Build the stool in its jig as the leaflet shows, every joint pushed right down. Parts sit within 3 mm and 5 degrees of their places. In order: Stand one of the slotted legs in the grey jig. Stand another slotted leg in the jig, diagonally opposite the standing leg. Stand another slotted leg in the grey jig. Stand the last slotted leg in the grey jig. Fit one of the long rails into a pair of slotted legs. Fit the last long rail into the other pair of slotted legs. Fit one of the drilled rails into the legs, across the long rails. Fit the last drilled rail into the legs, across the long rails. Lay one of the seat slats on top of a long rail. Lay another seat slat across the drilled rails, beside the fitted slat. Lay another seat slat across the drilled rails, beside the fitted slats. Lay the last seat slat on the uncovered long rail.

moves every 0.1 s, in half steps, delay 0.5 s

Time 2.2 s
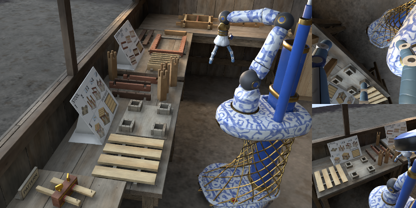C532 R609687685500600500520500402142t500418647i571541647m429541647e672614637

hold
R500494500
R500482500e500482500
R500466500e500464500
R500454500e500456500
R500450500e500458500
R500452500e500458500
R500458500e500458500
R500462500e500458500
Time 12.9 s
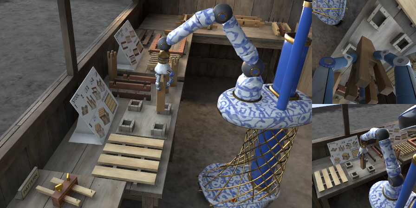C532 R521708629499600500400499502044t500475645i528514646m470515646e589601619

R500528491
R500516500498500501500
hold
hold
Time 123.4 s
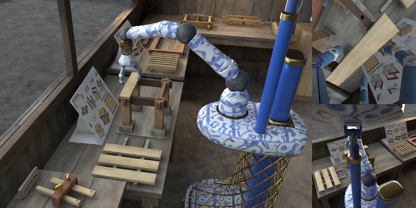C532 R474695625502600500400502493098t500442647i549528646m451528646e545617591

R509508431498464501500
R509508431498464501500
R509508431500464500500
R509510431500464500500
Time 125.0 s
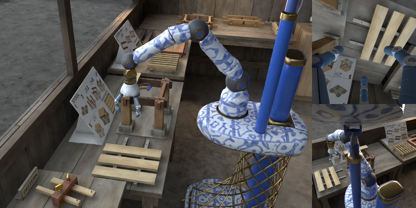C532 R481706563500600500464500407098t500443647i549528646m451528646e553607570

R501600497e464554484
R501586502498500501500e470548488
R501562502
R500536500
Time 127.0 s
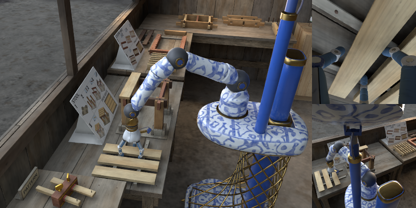C532 R483761551500600500484500401084t500448647i542524646m458524646e533636562

Rt500506500i498498500m502498500
Rt500515499i493495498m507495498
Rt500523497i486490495m514490495
Ri484487493m516487493
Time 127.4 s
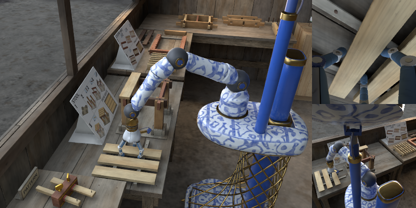C532 R483761551500600500484500401078t500450647i539523646m461523646e533636562

Rt500524495i484484493m516484493
Ri489484495m511484495
Rt500523496i487487495m513487495
Ri487487494
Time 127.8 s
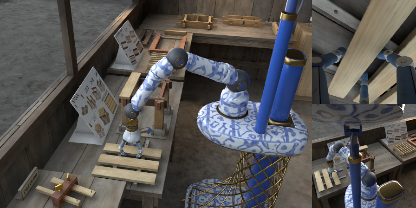C532 R483761551500600500484500401068t500450646i532520646m468520646e533636562

hold
R500496500
R500480500
R500458500i492487496
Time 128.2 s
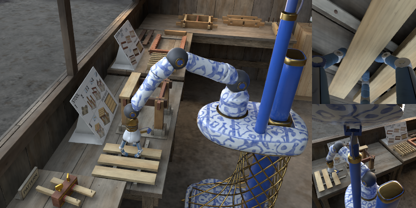C532 R483761551500600500484500401058t500451646i524519644m476519644e533636562

R500430500
R500406500
R500394500
R499392503
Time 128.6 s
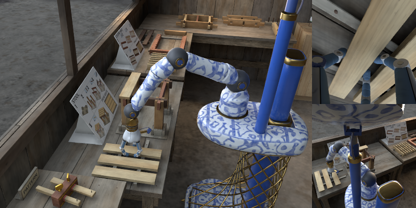C532 R483761551500600500484500401054t500451647i520520644m480520644e533636562

R496394511500504500500
R492396520500510500500
R486400531501518502500
R482406545501524502500
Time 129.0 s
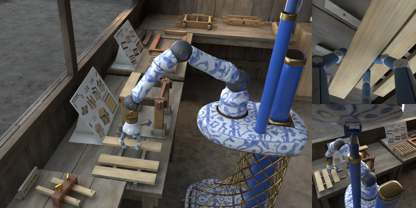C532 R483746551500600500484500401054t500451647i520519644m480520644e538626563

R477422558501530502500i493486495m507486495
R474440566499534503500
R472458567499534503500
R473470569500536504500
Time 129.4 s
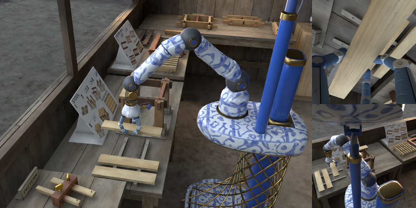C532 R482723554499600500480500402054t500451647i520519644m480520644e547613566

R476478569500536504500
R480482570500536504500e494504512
R485482570500536504500i492487495m508487495
R490482567498536505500
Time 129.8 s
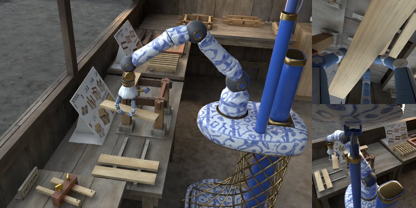C532 R477706566497600500459499409053t500451647i520519644m480519644e552608571

R497480566498534505500
R502480568500534504500
R507482565498536505500
R513482567497536504500
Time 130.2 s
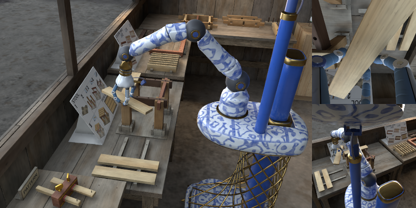C532 R472700581494600501435497424053t500451647i520519644m480519644e551608575

R520480568497534504500
R526480567498536505500
R531482565496536506500
R532482567495536504500
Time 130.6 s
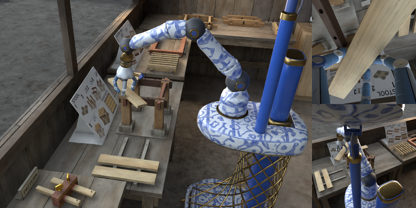C532 R471696596491600502417494444053t500451647i519519644m480519644e552608579

R534486566495536504500
R536492565497534504500
R537504562497532504500
R532518558495530504500
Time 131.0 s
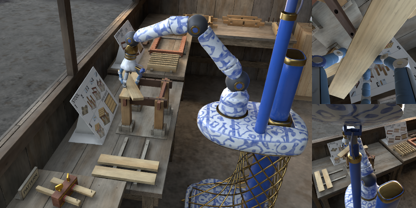C532 R475692611488599502405489469053t500451647i519519644m480519644e555605583

R524538544496524502500
R516552528498516501500
R506546513
R504532505
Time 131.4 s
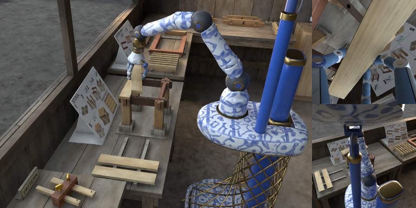C532 R483690626485599503401485497053t500451647i519519644m481519644e560602587

R502518499
R499504498500500500500
hold
hold
